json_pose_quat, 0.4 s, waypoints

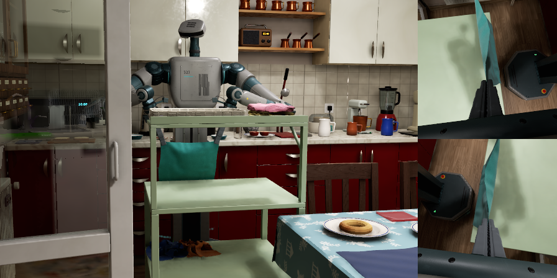R 491 -232 1006, -5 34 -94, 100 1 -5, 2. L 491 38 1006, -5 -34 -94, -100 0 5, 2. Base. Camera 2793 -467 1301, -97 20 -12, 20 98 1
{"right": {"position": [0.491, -0.232, 1.006], "rotation": [0.139, -0.697, -0.696, -0.105], "gripper": 0.002}, "left": {"position": [0.491, 0.038, 1.006], "rotation": [0.141, 0.699, -0.693, 0.105], "gripper": 0.002}, "base": [0.000, 0.000, 0.000]}

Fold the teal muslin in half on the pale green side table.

{"right": {"position": [0.548, -0.231, 0.977], "rotation": [0.098, -0.689, -0.703, -0.146], "gripper": 0.000}, "left": {"position": [0.547, 0.039, 0.977], "rotation": [0.100, 0.694, -0.698, 0.147], "gripper": 0.000}}
